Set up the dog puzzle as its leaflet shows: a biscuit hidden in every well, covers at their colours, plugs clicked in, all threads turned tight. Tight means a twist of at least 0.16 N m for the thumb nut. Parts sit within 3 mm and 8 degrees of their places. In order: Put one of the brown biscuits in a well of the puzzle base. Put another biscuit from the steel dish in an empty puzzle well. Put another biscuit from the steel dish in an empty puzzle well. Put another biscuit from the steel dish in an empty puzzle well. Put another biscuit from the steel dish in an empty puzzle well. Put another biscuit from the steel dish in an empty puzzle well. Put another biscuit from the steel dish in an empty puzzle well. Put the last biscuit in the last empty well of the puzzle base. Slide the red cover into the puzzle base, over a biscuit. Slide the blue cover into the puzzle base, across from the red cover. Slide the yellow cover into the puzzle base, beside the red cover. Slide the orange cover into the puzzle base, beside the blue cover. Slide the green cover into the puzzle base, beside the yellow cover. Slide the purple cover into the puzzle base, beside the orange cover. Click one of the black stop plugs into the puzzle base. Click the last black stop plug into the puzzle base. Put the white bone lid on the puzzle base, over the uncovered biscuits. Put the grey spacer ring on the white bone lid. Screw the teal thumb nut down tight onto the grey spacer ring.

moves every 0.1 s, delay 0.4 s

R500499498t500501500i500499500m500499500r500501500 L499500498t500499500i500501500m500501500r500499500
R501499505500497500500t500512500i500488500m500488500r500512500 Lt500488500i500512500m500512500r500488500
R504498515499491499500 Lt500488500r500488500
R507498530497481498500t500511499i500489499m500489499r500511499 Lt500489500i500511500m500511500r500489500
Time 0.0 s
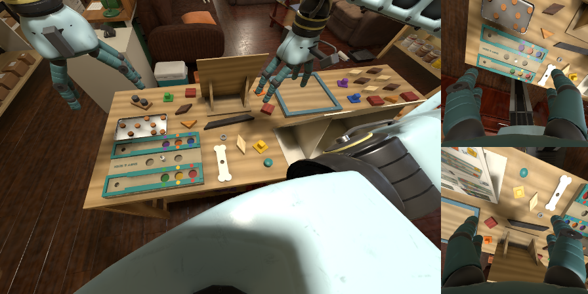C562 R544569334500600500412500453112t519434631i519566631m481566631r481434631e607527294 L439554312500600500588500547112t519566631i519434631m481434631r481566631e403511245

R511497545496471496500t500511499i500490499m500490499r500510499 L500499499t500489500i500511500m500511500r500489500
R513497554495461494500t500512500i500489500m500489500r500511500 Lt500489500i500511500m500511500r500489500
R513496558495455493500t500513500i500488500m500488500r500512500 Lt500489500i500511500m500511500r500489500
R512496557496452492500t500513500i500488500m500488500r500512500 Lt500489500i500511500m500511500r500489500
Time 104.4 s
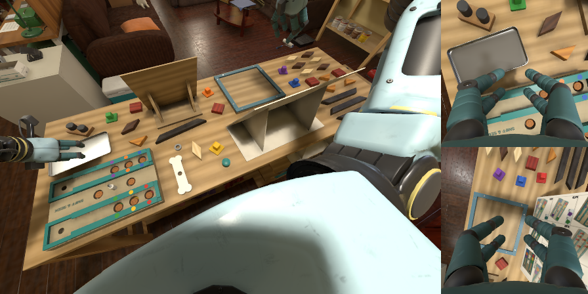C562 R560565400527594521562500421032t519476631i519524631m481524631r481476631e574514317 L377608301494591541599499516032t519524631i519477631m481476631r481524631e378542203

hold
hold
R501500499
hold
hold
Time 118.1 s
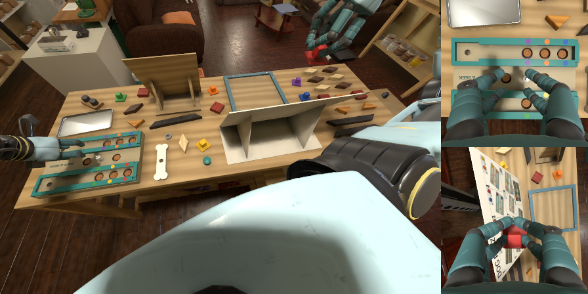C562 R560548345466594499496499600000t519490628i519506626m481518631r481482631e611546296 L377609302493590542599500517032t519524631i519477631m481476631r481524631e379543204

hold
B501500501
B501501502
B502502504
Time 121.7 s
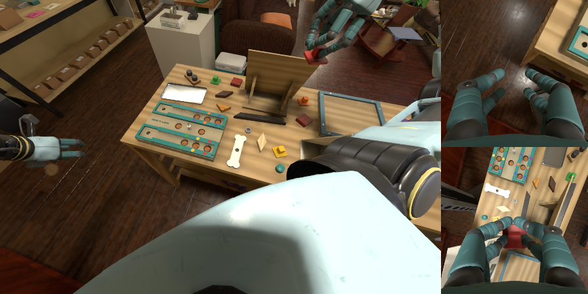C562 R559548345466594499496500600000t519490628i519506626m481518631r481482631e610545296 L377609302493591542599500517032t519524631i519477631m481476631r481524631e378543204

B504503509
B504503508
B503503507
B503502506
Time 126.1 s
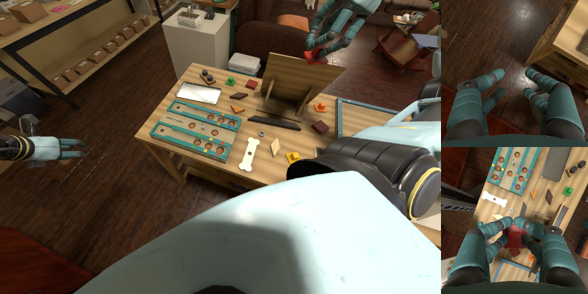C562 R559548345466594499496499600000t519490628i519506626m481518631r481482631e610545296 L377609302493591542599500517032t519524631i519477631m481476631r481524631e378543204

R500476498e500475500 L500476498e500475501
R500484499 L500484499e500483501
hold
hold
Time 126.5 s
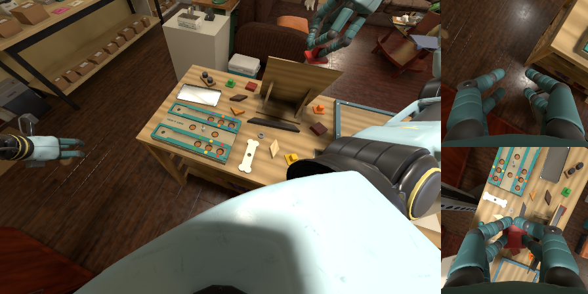C562 R559548345465594499496499600000t519490628i519506626m481518631r481482631e610544296 L377608302493590542599500517032t519524631i519477631m481476631r481524631e378541204

hold
hold
L501499498
hold
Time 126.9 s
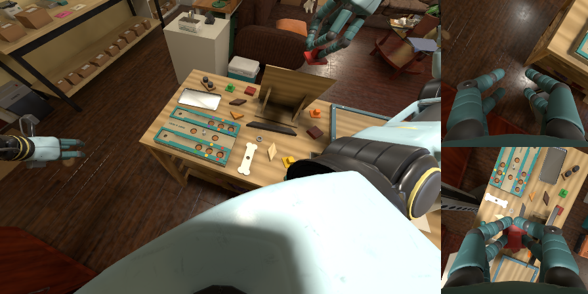C562 R559548345466594499496500600000t519490628i519506626m481518631r481482631e610546296 L377609302493591542599500517032t519524631i519477631m481476631r481524631e378543204

hold
hold
hold
hold
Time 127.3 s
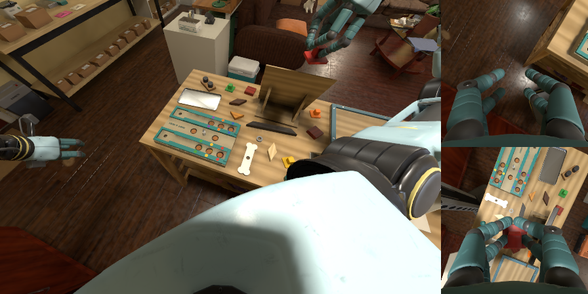C562 R559548345466594499496499600000t519490628i519506626m481518631r481482631e610545296 L377608302493591542599500517032t519524631i519477631m481476631r481524631e378543204

R500500499500502500500
R500502499499503501500
R500503499499505502500
R499505500498507502500 L500499499
R498506501497508503500e500507500 Le499500501
R496508501497509503500e500509501 Le499500501
R494509502496510504500e499512501 Le500499501
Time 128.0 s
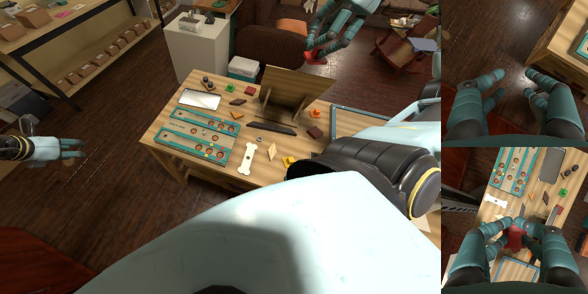C562 R559549345465594499499500600000t519490628i519506626m481518631r481482631e610546296 L377608302493591542599500517032t519524631i519477631m481476631r481524631e378543204

R491510502496511505500e498512501
R488511502495512506500e498513502
R484511502494512507500e495515506
R479512502494511507500e494517507
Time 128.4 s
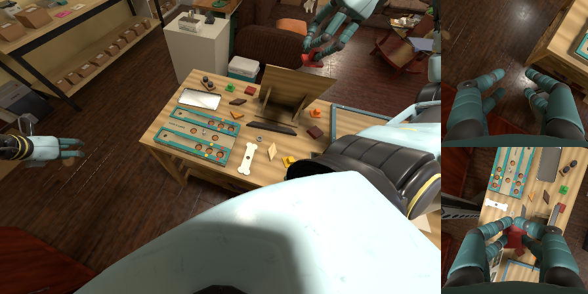C562 R558551346461592500509504600000t519490628i519506626m481518631r481482631e610548295 L377608302493591542599500517032t519524631i519477631m481476631r481524631e378542204

R473511502493510507500e492516510
R467511502493510507500e490515512
R462508501493509507500e487513516
R456506499493507506500e484513519
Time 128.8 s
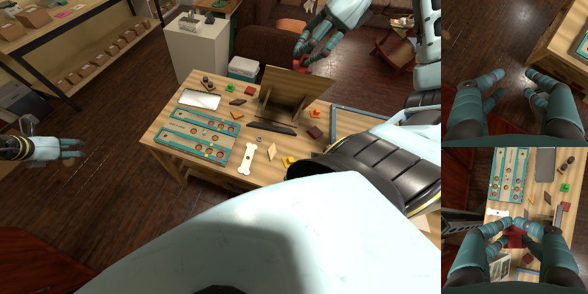C562 R553556347455589499522512597000t519490628i519506626m481518631r481482631e609554297 L377609302493591542599500517032t519524631i519477631m481476631r481524631e378542204

R452503496493506505500e481510522
R448500493494505504500e478508524
R445497491495504503500e476502526
R444494488496503501500e476496526
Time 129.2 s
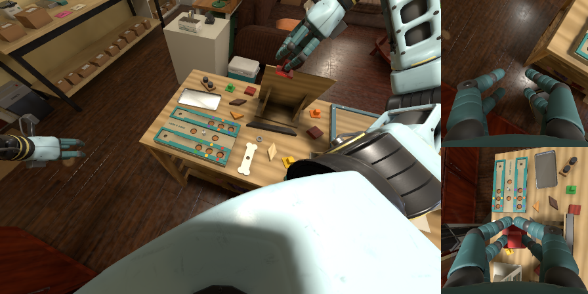C562 R540559348449586497531522593000t519490628i519506626m481518631r481482631e605558301 L377608302493591542599500517032t519524631i519477631m481476631r481524631e378542204

R444492485497502500500e475490526
R446492482498503498500e476484524
R449492480500503497500e476479522
R454492479501504495500e479475519
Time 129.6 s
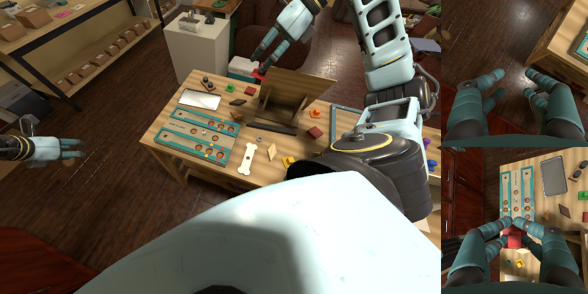C562 R522559346447584494535529589000t519490628i519506626m481518631r481482631e598559310 L377609302493591542599500517032t519524631i519477631m481476631r481524631e378542204

R460493480503504494500e479471517
R466495481504506493500e482468513 Le500501501
R472496483505507493500e483466509
R478498486506508493500e487465505
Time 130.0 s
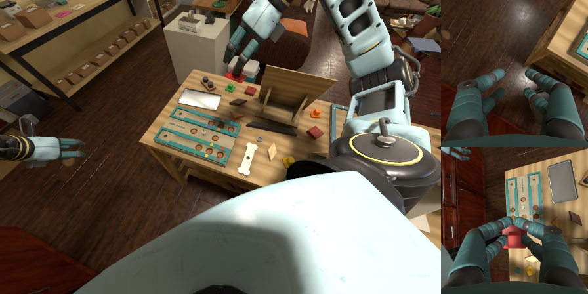C562 R505556340451587494539528588000t519490628i519506626m481518631r481482631e589553318 L377609302493591542599500517032t519524631i519477631m481476631r481524631e378542204

R484499489506508493500e489466502
R489500492506509493500e490467500
R493500495506509493500e492469498
R496500497506509494500e495471496
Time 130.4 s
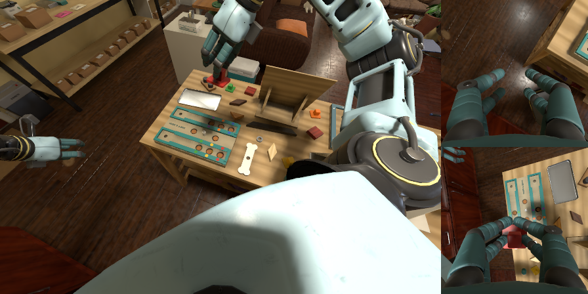C562 R495555334459591502548520586000t519490628i519506626m481518631r481482631e584542321 L377609302493591542599500517032t519524631i519477631m481476631r481524631e378542204

R499500499506508495500e495474495
R501500500506508496500e497479495
R502499501505507496500e497483496
R502499501504506497500
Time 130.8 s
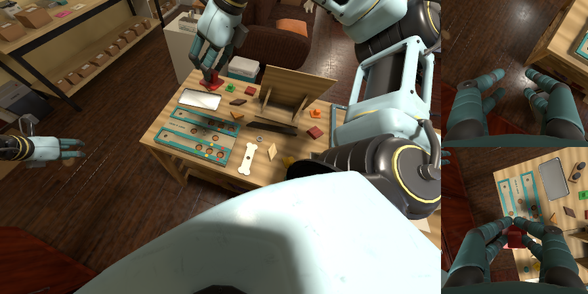C562 R491556333467594512557509581000t519490628i519506626m481518631r481482631e581531321 L377608302493591542599500517032t519524631i519477631m481476631r481524631e378542204

R502499501e498489497
R502499500502502499500
hold
R502500499
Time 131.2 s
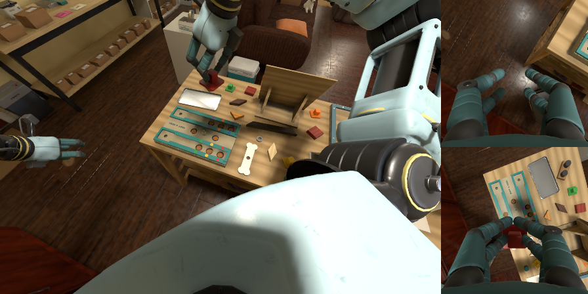C562 R491556334473594521564502576000t519490628i519506626m481518631r481482631e580525320 L377609302493591542599500517032t519524631i519477631m481476631r481524631e378542204

hold
hold
hold
hold
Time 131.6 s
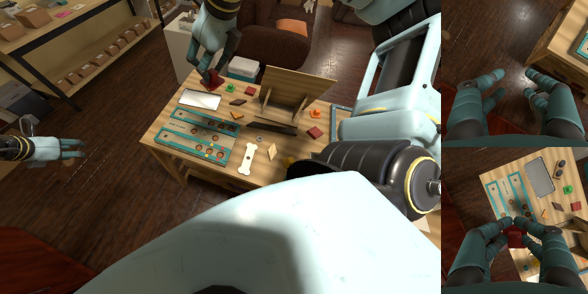C562 R492556334474594523566500575000t519490628i519506626m481518631r481482631e580523319 L377609302493591542599500517032t519524631i519477631m481476631r481524631e378542204

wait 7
R495507500500503500500
R488516501500506500500
R477530503500511500500
R468542505500516500500
R461551506500522501500
R457556506500526501500e447503515
R456558506500530501500e440506513
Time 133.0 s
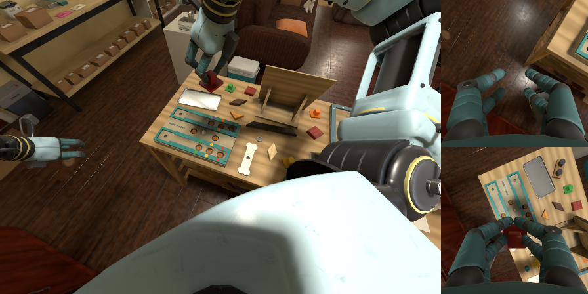C562 R489559334476594524569500573000t519490628i519506626m481518631r481482631e576524321 L377609302493590542599500517032t519524631i519477631m481476631r481524631e378542204

R456559505501532501500e435508509
R456560505501533501500
R456560505501533501500
R456560506501533501500
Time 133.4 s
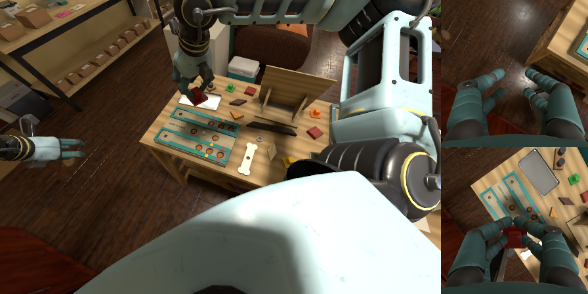C562 R477576337483594528585500553000t519490628i519506626m481518631r481482631e560525325 L377609302493591542599500517032t519524631i519477631m481476631r481524631e378542204

R457560506501533501500
R457559505501531501500
R458558504501529501500
R462553503502524501500
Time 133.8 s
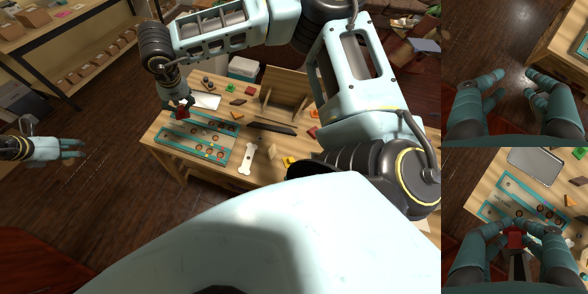C562 R462596339495594532598499517000t519490628i519506626m481518631r481482631e537531326 L377609302493590542599500517032t519524631i519477631m481476631r481524631e379542204

R469547502502519502500
R478537501502513502500
R487527501501509502500
R495516500
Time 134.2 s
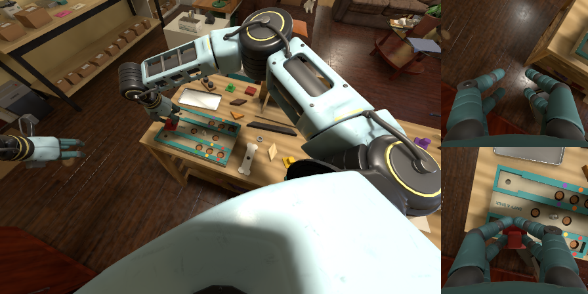C562 R447616341508594532598498482000t519490628i519506626m481518631r481482631e515544319 L377609302493591542599500517032t519524631i519477631m481476631r481524631e379542203

R499508500
hold
hold
hold
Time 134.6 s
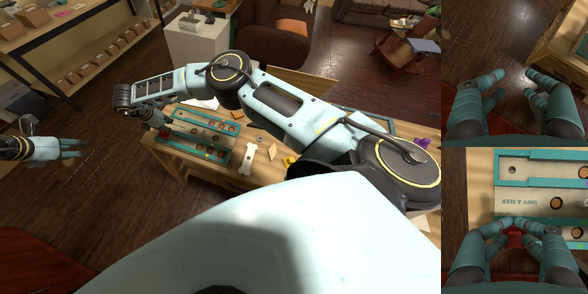C562 R440628342512594531594499467000t519490628i519506626m481518631r481482631e506553312 L377609302493590542599500517032t519524631i519477631m481476631r481524631e379542204

hold
hold
hold
hold
R503499500
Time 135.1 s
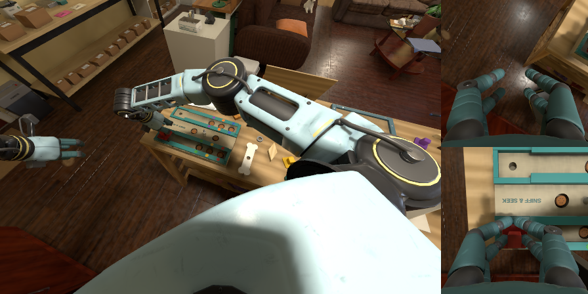C562 R439630342511594532594500466000t519490628i519506626m481518631r481482631e506554312 L377609302493591542599500517032t519524631i519477631m481476631r481524631e379542204

hold
R503499500
hold
hold
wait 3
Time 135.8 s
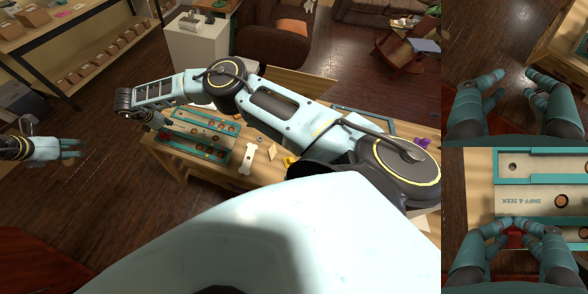C562 R440630342511594532594500466000t519490628i519506626m481518631r481482631e506554312 L377609302493591542599500517032t519524631i519477631m481476631r481524631e379542204

hold
R502499499501500499500
R502501499507500497500
R502503499512501495500
R501505499511500496500
R501505498507500498500
R500504497
R501502496
R501502497498500501500
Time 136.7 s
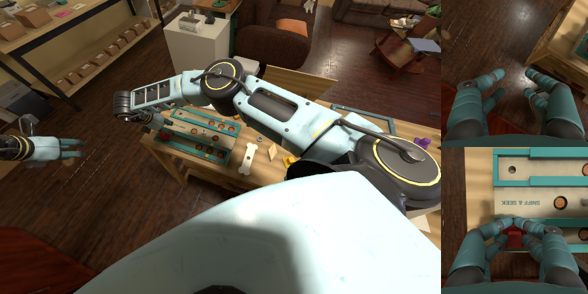C562 R440630342515591539594499466000t519490628i519506626m481518631r481482631e503554310 L377609302493591542599500517032t519524631i519477631m481476631r481524631e379542204

R502502499495500502500
R502503502492500504500
R503504503490500504500
R504505502
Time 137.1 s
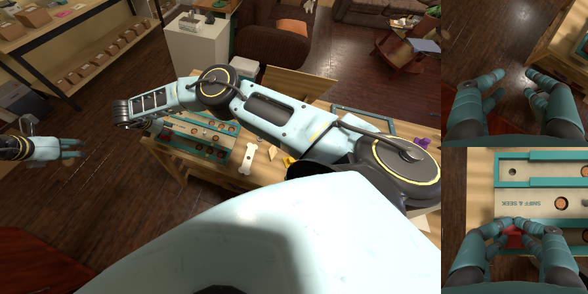C562 R440632342516589543594500466000t519490628i519506626m481518631r481482631e503555309 L377609302493591542599500517032t519524631i519477631m481476631r481524631e379542204

R505504501
R507503499498500501500
R510501497
R513500496
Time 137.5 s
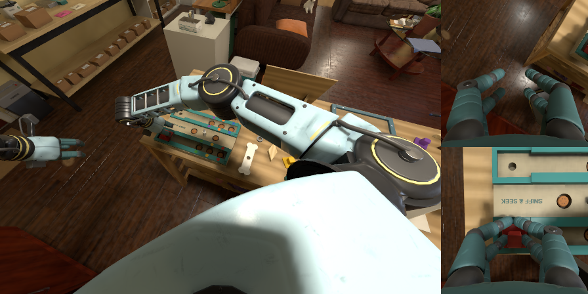C562 R440633342513593535594500466000t519490628i519506626m481518631r481482631e504556311 L377609302493590542599500517032t519524631i519477631m481476631r481524631e379542204

R514500496
R511500497
R507499498
hold
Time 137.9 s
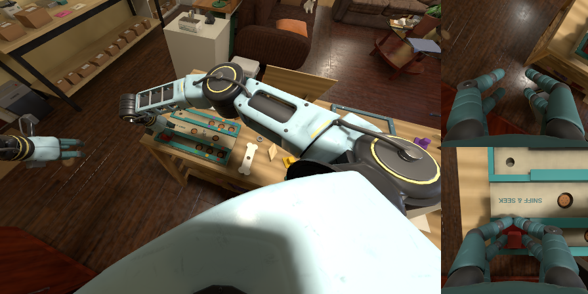C562 R441634342512594532594500466000t519490628i519506626m481518631r481482631e507555313 L377609302493590542599500517032t519524631i519477631m481476631r481524631e379542204

hold
hold
hold
hold
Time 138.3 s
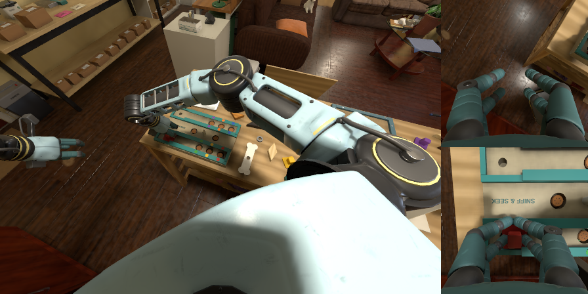C562 R444634341512594532594500466000t519490628i519506626m481518631r481482631e509554315 L377609302493591542599500517032t519524631i519477631m481476631r481524631e379542204

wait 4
R511500495
R523500491
R539500485
R552499481
R560500477
R564500476
